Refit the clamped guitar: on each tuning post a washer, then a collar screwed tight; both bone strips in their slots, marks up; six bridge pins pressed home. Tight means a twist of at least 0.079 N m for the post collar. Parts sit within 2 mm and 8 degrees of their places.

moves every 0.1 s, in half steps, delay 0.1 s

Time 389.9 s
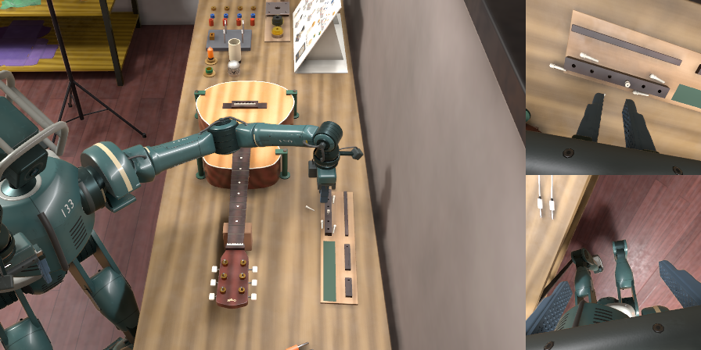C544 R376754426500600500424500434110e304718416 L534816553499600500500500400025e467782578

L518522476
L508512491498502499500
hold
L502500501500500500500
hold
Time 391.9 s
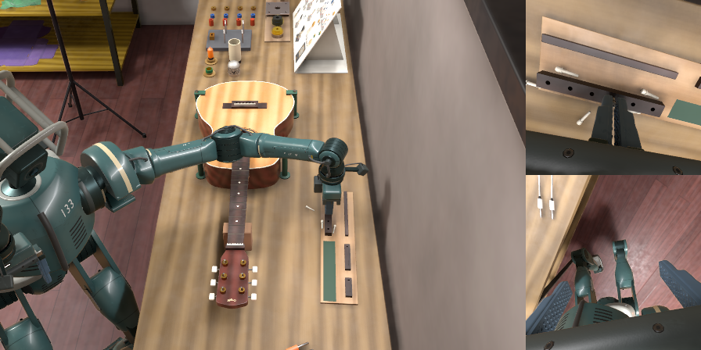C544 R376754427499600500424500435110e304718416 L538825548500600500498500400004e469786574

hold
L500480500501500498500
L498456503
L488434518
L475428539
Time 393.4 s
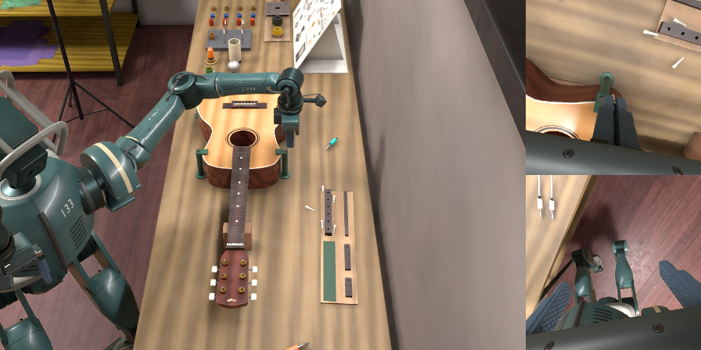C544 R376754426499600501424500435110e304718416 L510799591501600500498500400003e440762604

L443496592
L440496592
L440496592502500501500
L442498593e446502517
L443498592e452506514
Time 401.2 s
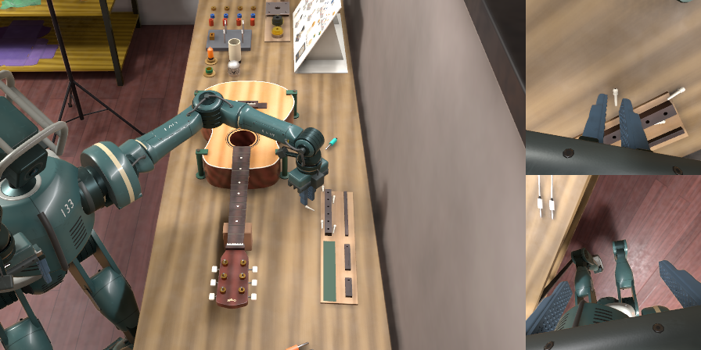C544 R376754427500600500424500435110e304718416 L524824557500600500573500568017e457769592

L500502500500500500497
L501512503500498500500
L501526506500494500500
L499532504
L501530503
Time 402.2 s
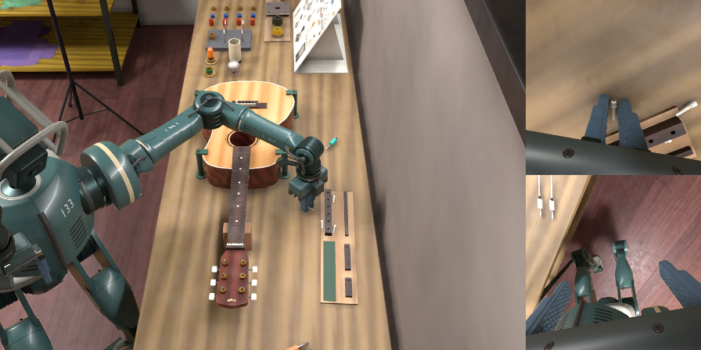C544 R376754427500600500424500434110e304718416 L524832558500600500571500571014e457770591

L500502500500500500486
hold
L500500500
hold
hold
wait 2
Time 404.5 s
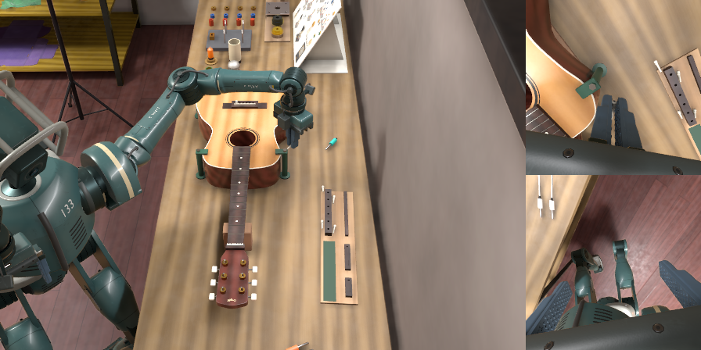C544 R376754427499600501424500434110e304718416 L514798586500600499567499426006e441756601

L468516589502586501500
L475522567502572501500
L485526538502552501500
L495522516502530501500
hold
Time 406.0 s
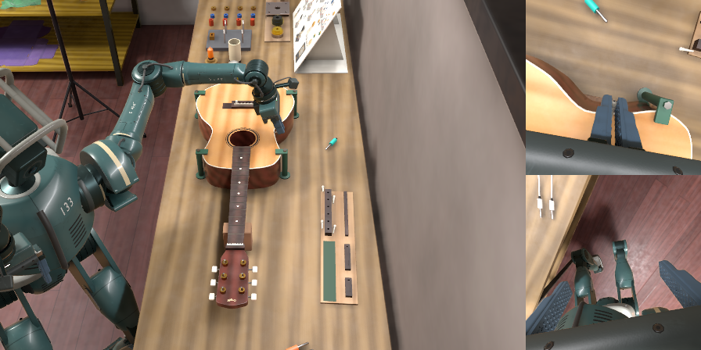C544 R376754426499600501424500435110e304717415 L506805611534594500498500400006e415759613

L502502518498500463500
L502504516501502462500
L501504510500502464500e445548507
L500502507499500473500e456550505
L501500506499500480500e475548502
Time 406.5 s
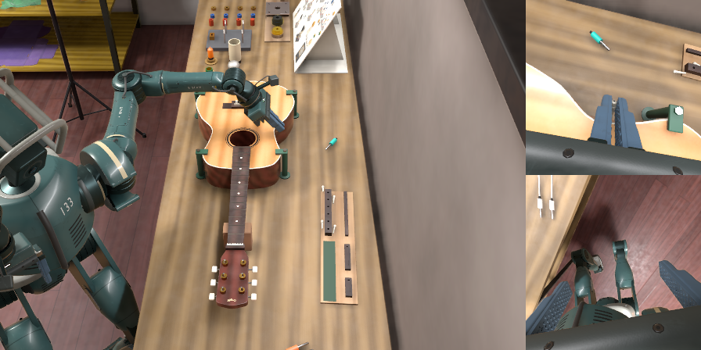C544 R376754427499600501424500435110e304717415 L506807615563578499498500400006e398768617

Re501502498 L501500503501502484500e486584500
L499500504501500484500e503636492
L500500507499498483500e521666475
L500500507499498483500e540666457
L498500506501498484500e557656439
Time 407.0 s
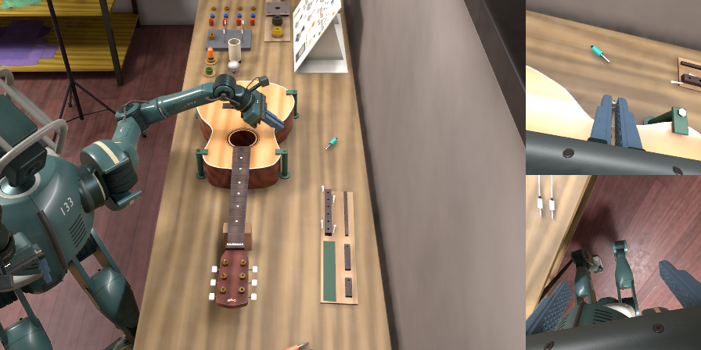C544 R376754427499600500424500434110e304718415 L507807616575567498498500400006e396796615

L499500504501498484500e569638423
L499504504498498484500e577616414
L499514504e570584422
L503506499499500502500
L502502501502500501500
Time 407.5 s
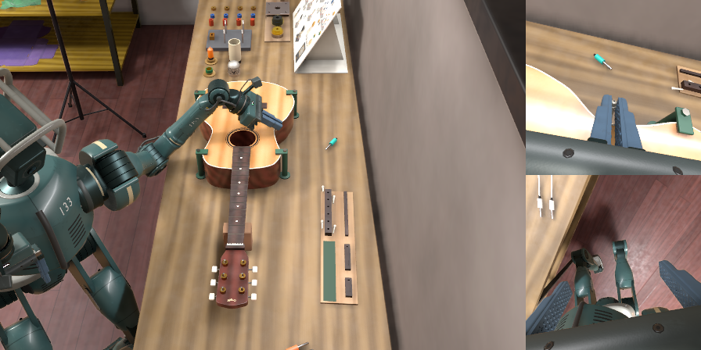C544 R376754426500600501424500434110e304717415 L506807616580559499498501400006e408824601

hold
R502498501
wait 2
R502492501e500492500 L502492501e503494499
R502480501e500480500 L502480501e503482499
R502472501e500470500 L501472498e501472498
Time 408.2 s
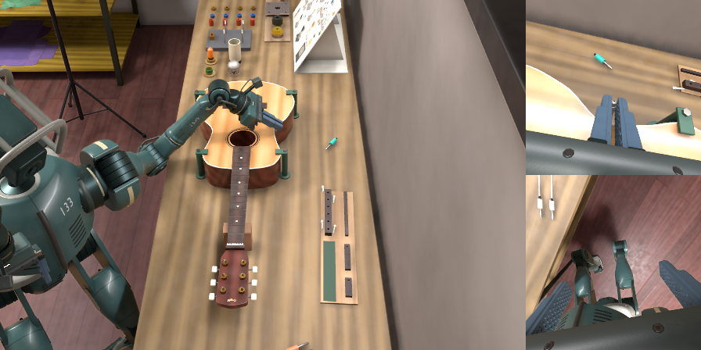C544 R376753426500600501424500435110e304717415 L506807616580560500498502400006e408823601

R500476500e500474500 L501476498e498474499
L500490500
hold
hold
L500498500
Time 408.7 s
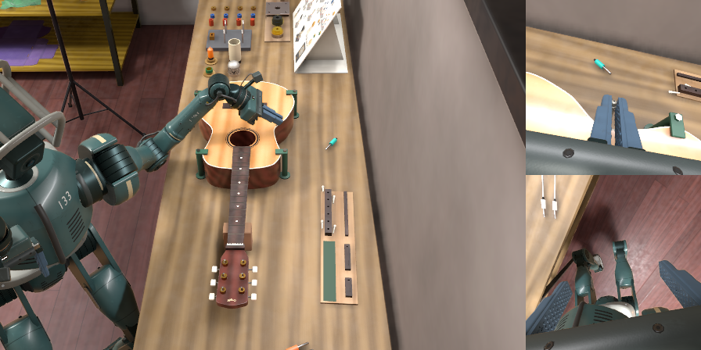C544 R376749427499600500424500434110e304712415 L507802616580560500498502400006e408819601

hold
L501500498 B500500501
L504500493 B500500503
L509500487500502500500 B500500506
L513500480500504500500 B500500509
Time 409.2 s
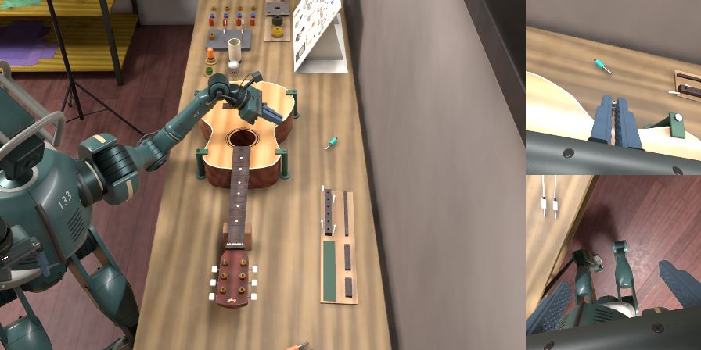C544 R377749427499600500425500434110e305712415 L506802616580560500499502400006e408819601

L519500472500506500500e515502495 B500500512
L523500465498508499500e519502496 B500500515
L526500460500508500500e519500496 B500500518
L528502456500508500500e520498499 B500500521
L531500453500508500500e520496499 B500500522
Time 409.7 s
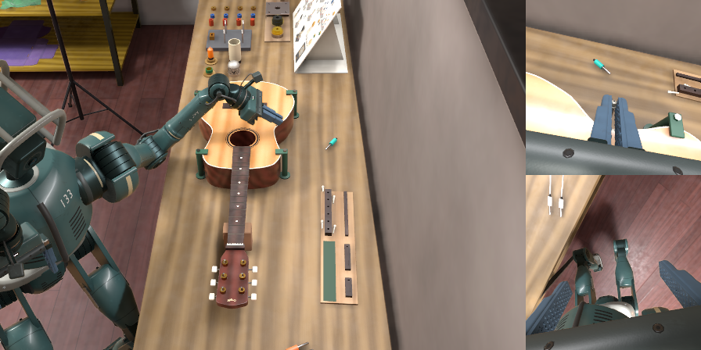C544 R380749428499600500428500431110e309712413 L507802616580559499498502400006e408819604

L532502451500508500500e522496500 B500500522
L532500451500508500500e522496500 B500500522
L531500453500510500500e522496500 B500500522
L530500455500510500500e520496499 B500500521
L526500460498508499500 B500500519
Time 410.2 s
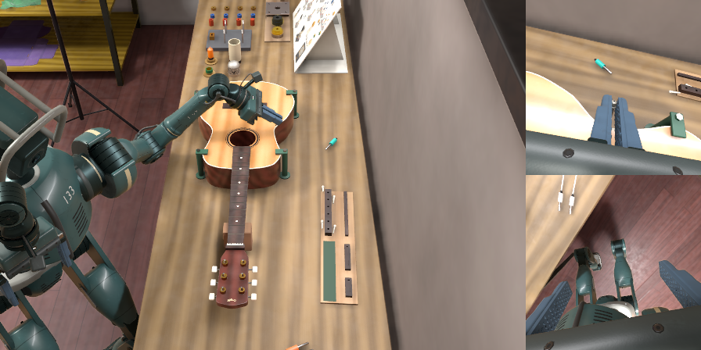C544 R387749431499600500434500425110e317712410 L506802617580560500499502400006e405817608

L523500465498506499500 B500500516
L519500472500504500500 B500500513
L515500477500504500500 B500500510
L509500487 B500500507
L504500493500502500500
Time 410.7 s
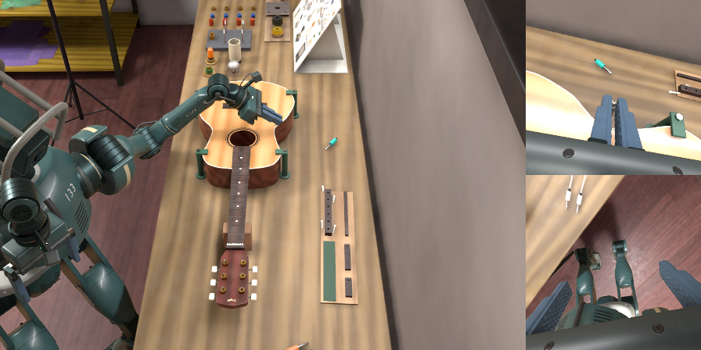C544 R392749433499600500438500421110e323712408 L506802617581559500499502400006e403816612

L501500498
hold
hold
L500500500e494494506
Le481476518
L501498498e470458528
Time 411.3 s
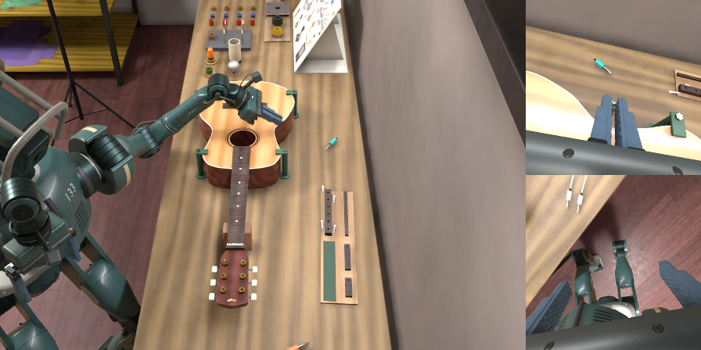C544 R392749433499600500439500421110e324712408 L506802617580559500498502400006e403815613

Le468450531
L501500498e469448530
L501500498500502500500e471446526
L501500498e473444523
Le474442521
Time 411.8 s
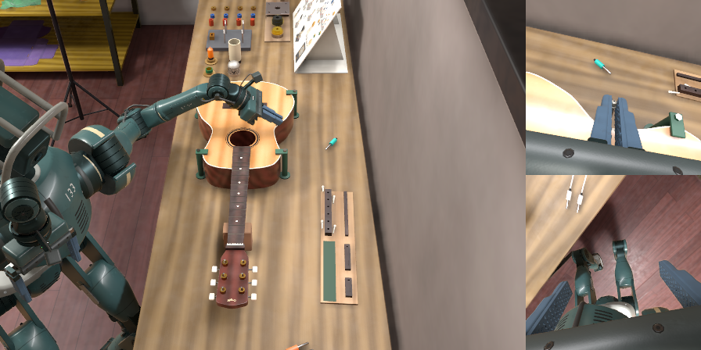C544 R392749433499600500439500421110e324712408 L506802617580559500498502400006e395803620

L501500498e475442520
L499500497e479436517
Le484436513
L501500498e483438511
L501500498500502500500e490438508
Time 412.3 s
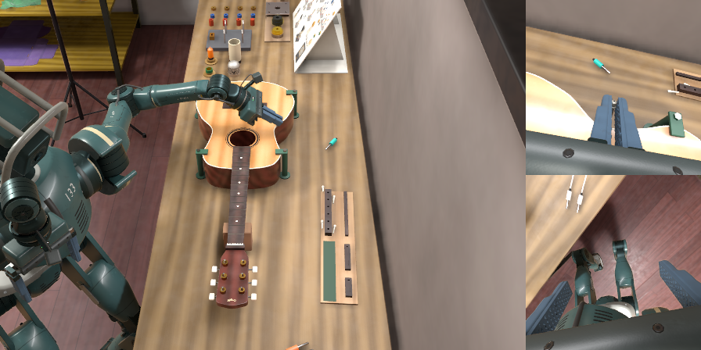C544 R392749433499600500439500421110e324712408 L506802617580560500499502400006e389786625

L501502498e494434506
Le495434504
L501500498e496430499
L498502499e502432497
L499502497e503442495
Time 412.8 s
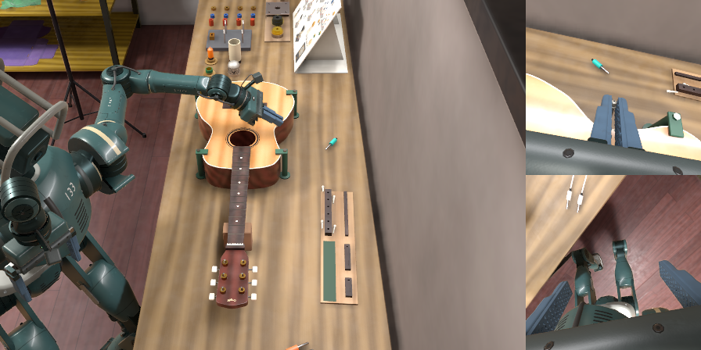C544 R392749433499600500439500421110e324712408 L506802617581559500498502400006e388768626

Le501460496
hold
hold
hold
hold
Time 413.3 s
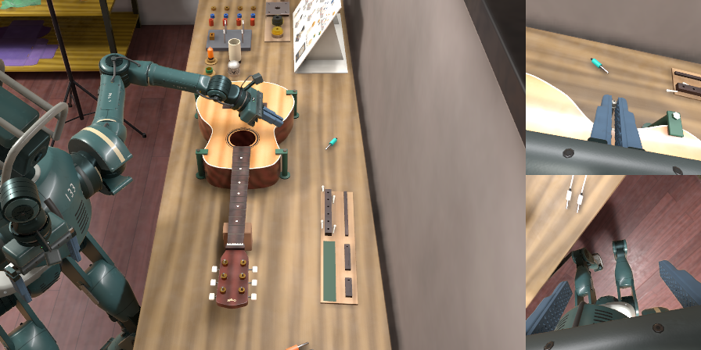C544 R392749433499600500439500421110e324712408 L506802617581559500498502400006e388760625

L504518501497502498500
L507536500496502495500
L504538501
L498526499498500499500
L491514499
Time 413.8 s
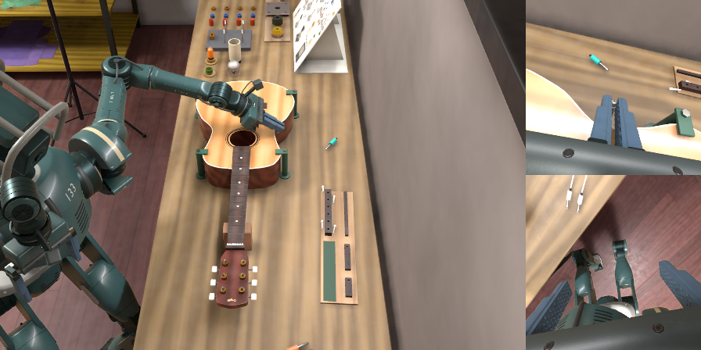C544 R392749434499600500439500421110e324712408 L507808617582557498498500400006e389762626

L484506499
L483500501
L484498502
L483498501
L478498500499500504500
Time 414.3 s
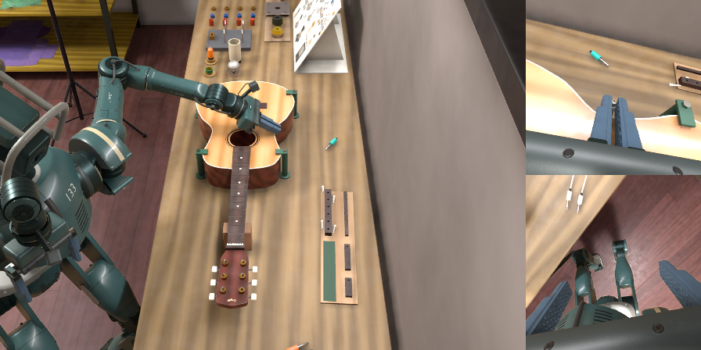C544 R392749433499600500439500421110e324712408 L505809617583556498498500400006e386763626

L480500501501500520500
L484504502501500534500
L489506502501498542500
L486504503501498542500
L486504503501500542500
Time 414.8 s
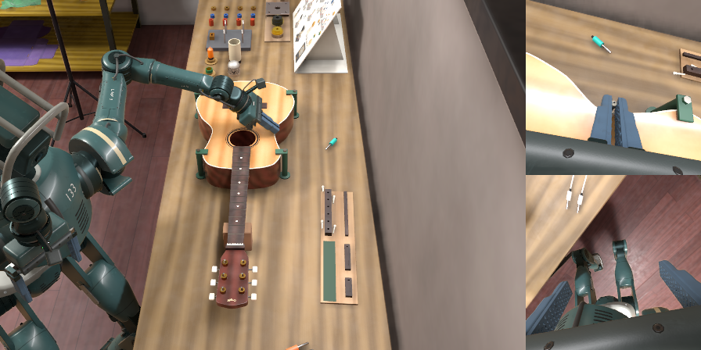C544 R392749433499600500439500421110e324712408 L503809617570572498498500400006e390757625

L486502503501500542500
L487502501502498544500
L487502501503498543500
L487502501501500542500e560498492
L487502501500500543500
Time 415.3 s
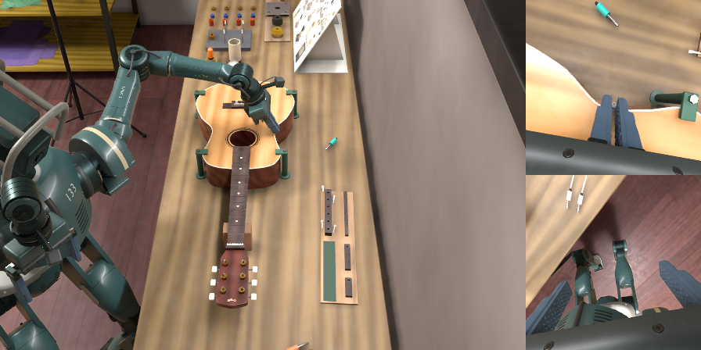C544 R392749433499600500439500421110e324712408 L503809617542591499498500400006e404752623

L487502501500500543500
L487502501502498544500
L486502503502498544500
L486502503501500542500
L487504501501500527500
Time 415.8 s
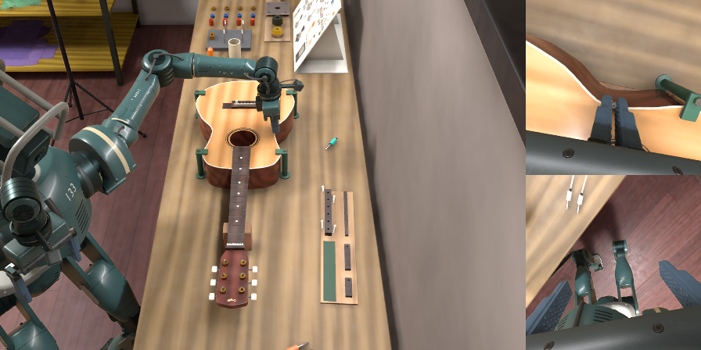C544 R392749433499600500439500421110e324712408 L502809617512599500498500400006e421754619

L487502501500500514500
L487502501
hold
L487502501501500506507
hold
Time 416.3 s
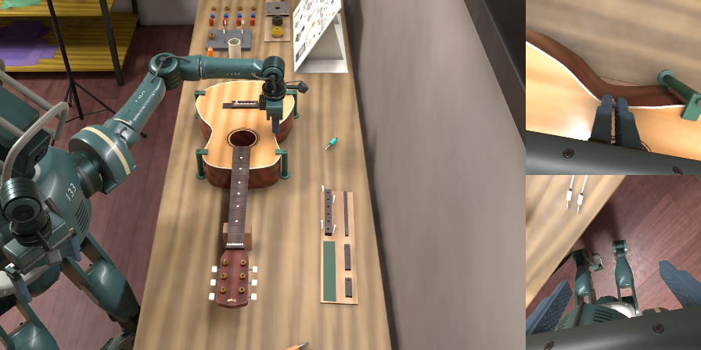C544 R392749433499600500439500421110e324712408 L502809617502600500497500400006e426755618

hold
L494500501499500504500
L493500500
hold
L491500499
hold
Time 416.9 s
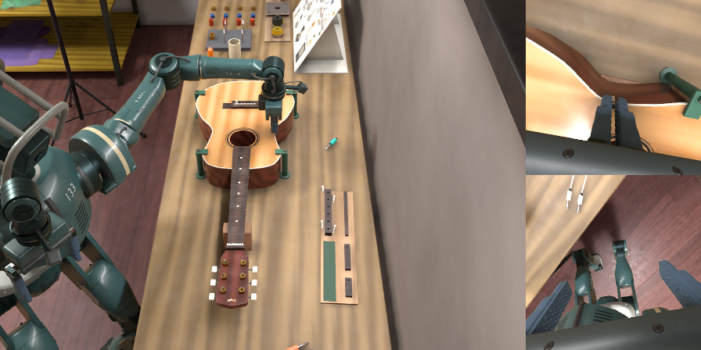C544 R392749433499600500439500421110e324712408 L501809617501600500497500400007e426755618

hold
hold
L497498501499500504490
L502494501
L504476501
L504462501
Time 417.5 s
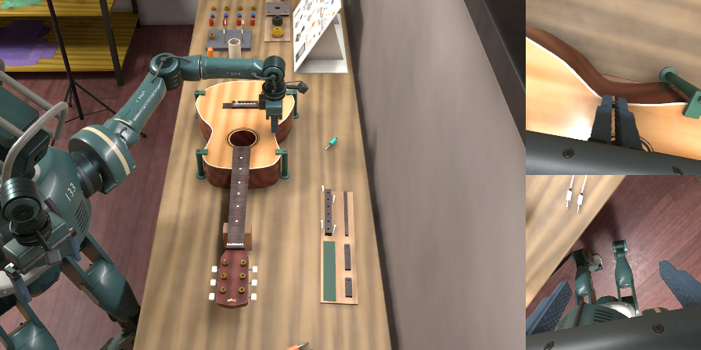C544 R392749433499600500439500421110e324712408 L501809617500600500497500400006e426756617

L503470499
hold
hold
hold
L497486505
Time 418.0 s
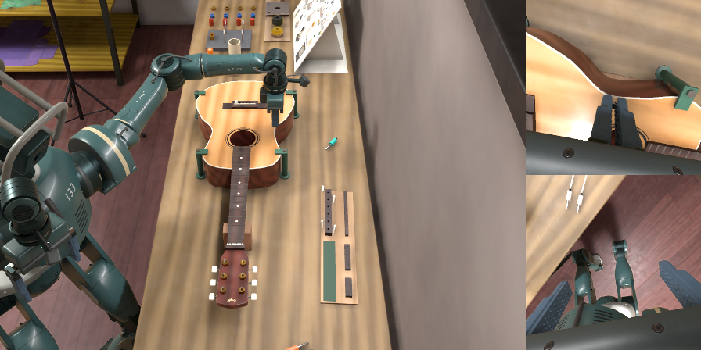C544 R392749433499600500439500421110e324712408 L502803617500600500497500400006e428755617

L488472514
L469472540
L453480560e452482514
L442490574e446486517
L439498575e445486514
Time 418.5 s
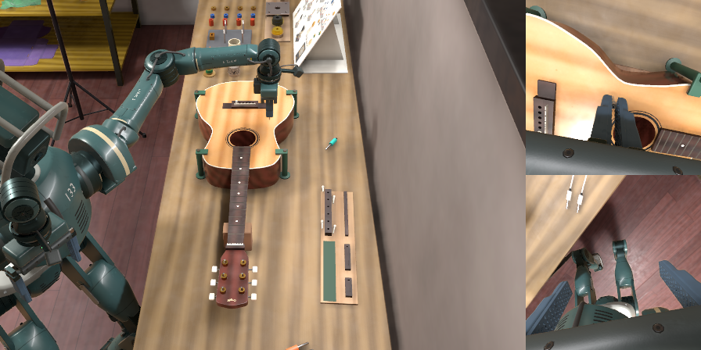C544 R392749433499600500439500421110e324712408 L496798625500600500497500400006e422752618

L438500577e449488512
L438500577502500501500e452496512
L444502571
L455506559
L469510540
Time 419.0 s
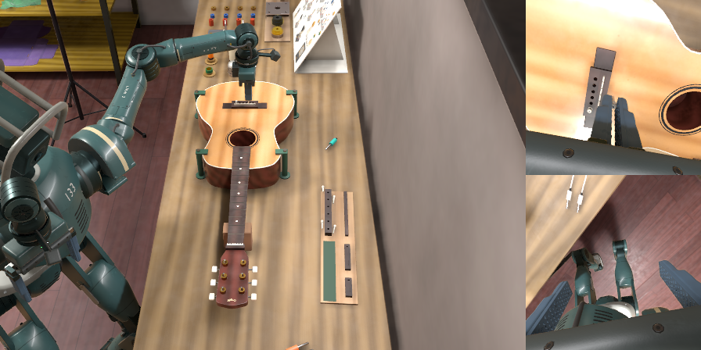C544 R392748434499600500439500421110e324712408 L480798645500600500497500400006e409751622

L480510523
L492508509
hold
L500500500
hold
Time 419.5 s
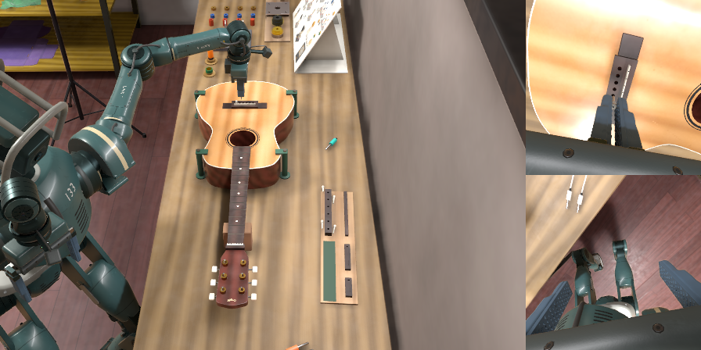C544 R392749433499600500439500421110e324712408 L475801650500600500497500400006e406751623

L500500500
L494506498
L489514498
L491520499
L497522501
L502520501
L503520502
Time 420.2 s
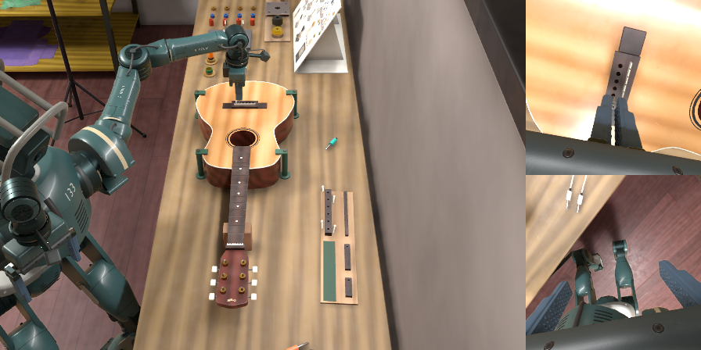C544 R392749433499600500439500421110e324712408 L474804650500600500497500400006e404751623

L504522501
hold
hold
L504510501
L504498501
L504486501500500500500
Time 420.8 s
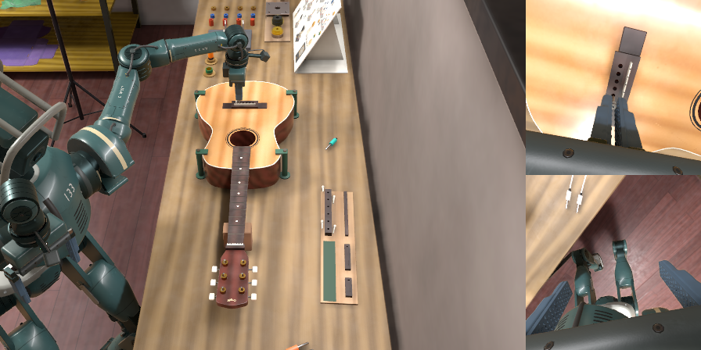C544 R392749433500600501439500421110e324712408 L474804650500600500498500400006e405751623

L500478500
L498484499
hold
hold
hold
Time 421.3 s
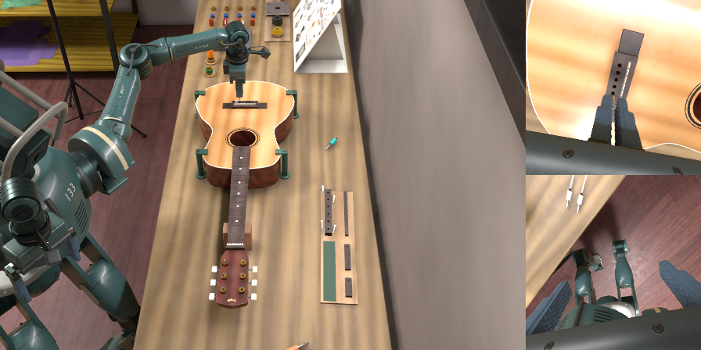C544 R392748434499600500439500421110e324712408 L474801650500600500498500400006e405750623

L501508503
L501518503
L502522501
L500518500
L500512500
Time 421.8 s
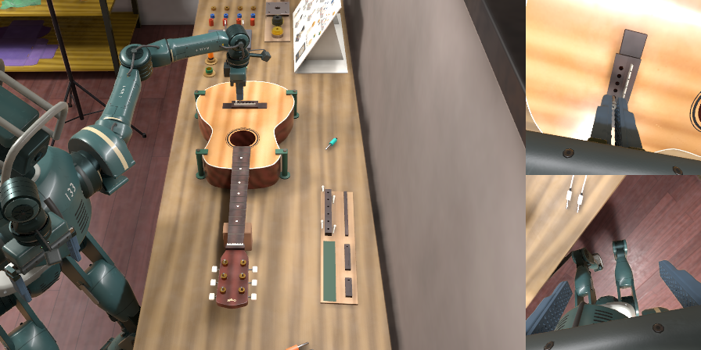C544 R392749433499600500439500421110e324712408 L474804651500600500498500400006e405751623

hold
hold
hold
L498504499
L498508499
L500508500
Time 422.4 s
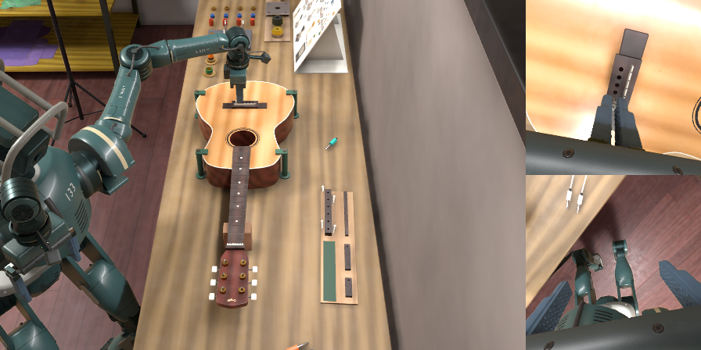C544 R392749433499600500439500421110e324712408 L474806650500600500498500400006e405752623

hold
hold
hold
L499500502500500500510
L499500502500500500508
hold
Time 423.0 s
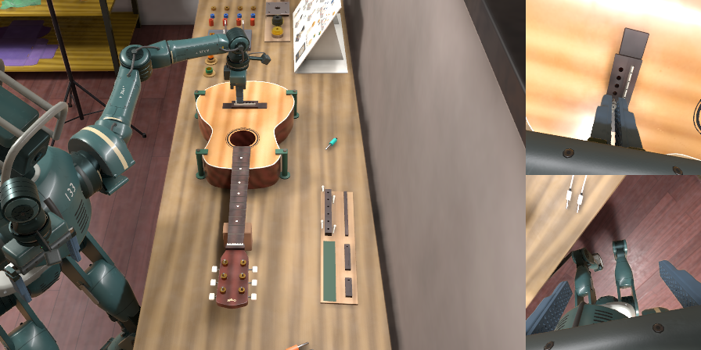C544 R392749433499600500439500421110e324712408 L474806650500600500498500400011e405752623

hold
L503492499e502506501
L506482499
L506482499
hold
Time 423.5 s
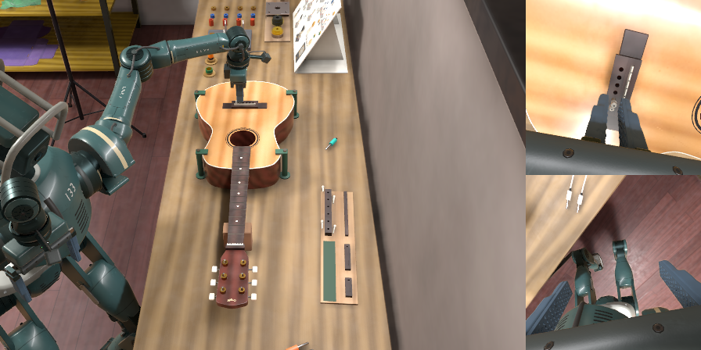C544 R392749433499600500439500421110e324712408 L474805650500600500498500400014e405752623

hold
L500500500
hold
L500500500500500500486
hold
L502500501
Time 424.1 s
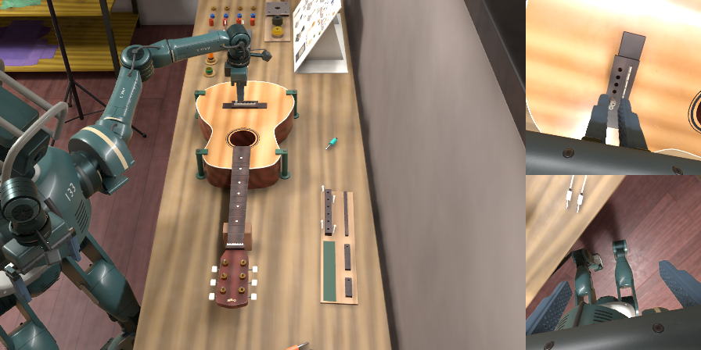C544 R392749433499600500439500421110e324712408 L475803650500600500498500400014e406752623

hold
L500504500
L498510499
L500516500
L500518500
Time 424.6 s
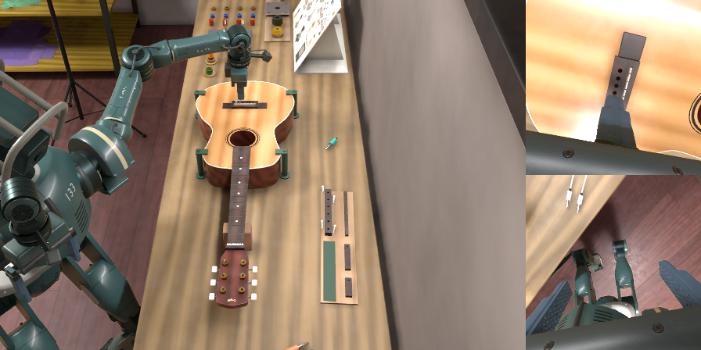C544 R392749433499600500439500421110e324712408 L475804650500600500498500400000e406752623

L502520501
L502520501
L502512501
L503500499500500500500
L501494498
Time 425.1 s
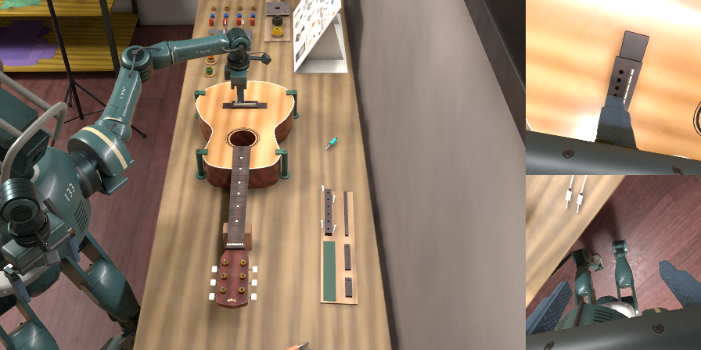C544 R392749433500600501439500421110e324712408 L475807651500600500498500400000e406753623

hold
hold
hold
hold
L507484493500492500517
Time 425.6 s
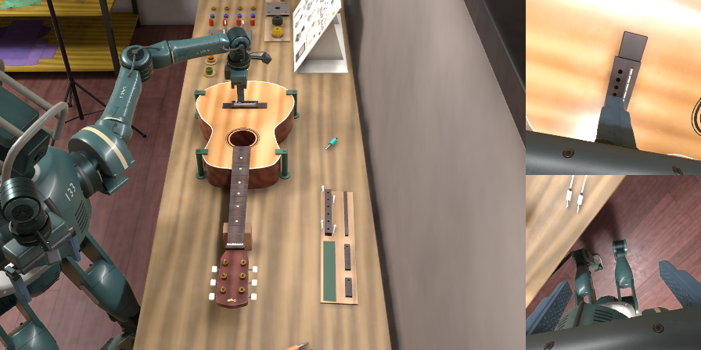C544 R392749433499600500439500421110e324712408 L475806650500600500498500400000e405752623

L518470480500484500500
L538468456500472500500
L558474433500462500500
L570484419500456500500e552498486
L569492416501454498500e554508487
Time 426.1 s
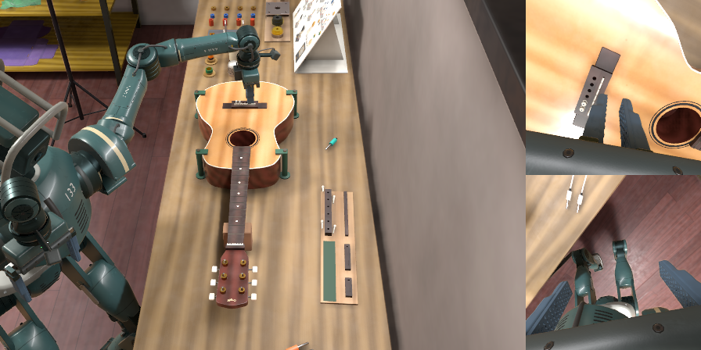C544 R392749433499600500439500421110e324712408 L482800642500600500517500401017e411750621

L569496416501452498500
L571500417498452499500
L572504416498452499500
L570504419501454498500
L570504419501456498500
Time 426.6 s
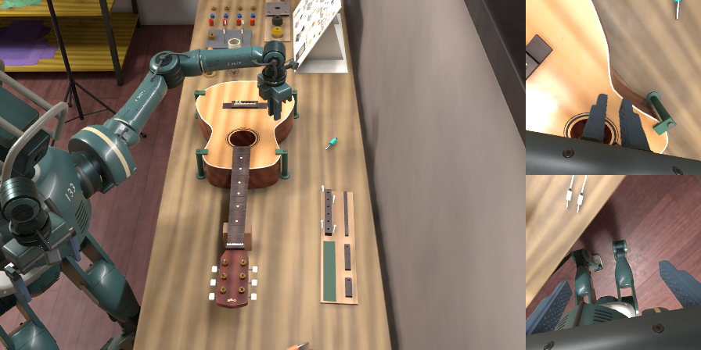C544 R392749433499600500439500421110e324712408 L503798617500600500560500420017e427753616

L566508424499456497500e585584462
L556512436498462499500
L546510449498468499500
L538508456500472500500e553548451
L542510451501474498500e544516455
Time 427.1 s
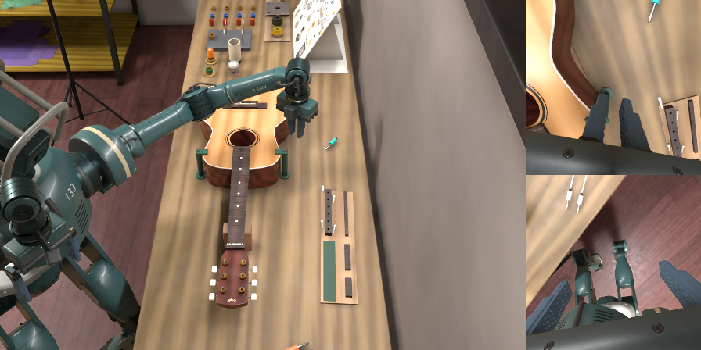C544 R392749434499600500439500421110e324712408 L518800600500600499583500445017e448774605

L551522440501466498500
L558540430501458498500
L560556430501454498500
L554566440501456498500
L540572454500460500500
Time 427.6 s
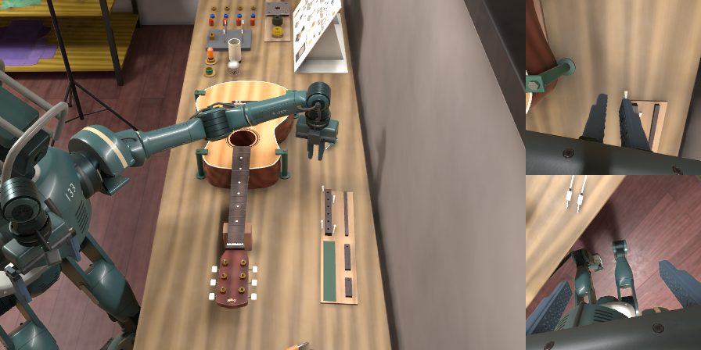C544 R392749433499600500439500421110e324712408 L532810583500600500597500477017e460780589

L525570469500466500500
L513554484499474497500
L506536494499484497500
L503516499
L500506500500498500500
